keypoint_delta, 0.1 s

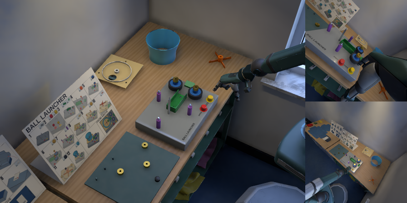R 337 1255 1199, 0 100 0, -84 0 54, 71, tips 15 -12 123, 15 103 125, 6 44 74. Base. Camera 2249, 0 74 68, 100 0 0

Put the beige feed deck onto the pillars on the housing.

R500500500504500498496500502t500500500i500503499m500500501 B500500468
